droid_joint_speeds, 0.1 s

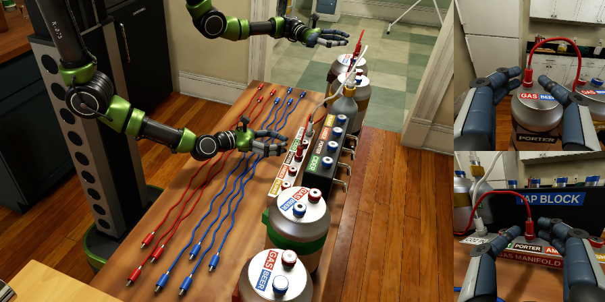R joints -25 -2 66 128 -36 -49, 574 28 98, 98 21 2, 21 -98 7, 28, tips 0 -23 146, 12 22 147, -12 22 147. L joints 46 19 67 90 -87 -6, 645 508 251, 100 0 2, 0 -100 -2, 27, tips 0 23 145, 12 -21 146, -12 -22 147. Torso joints 716. Base. Camera 760 -804 747, -31 71 -63, 92 40 0

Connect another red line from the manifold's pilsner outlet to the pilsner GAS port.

[0.01, -0.02, 0.01, -0.01, -0.02, 0.00, 0.78, 0.000, 0.000, 0.000, 0.000, 0.000, 0.000, 0.000, 0.000, 0.000, 0.00, -0.04, 0.09, 0.00, 0.00, 0.05, 0.78, 0.000, 0.000, 0.000, 0.000, 0.000, 0.000, 0.000, 0.000, 0.000, 0.000, 0.000, 0.000, 0.00]
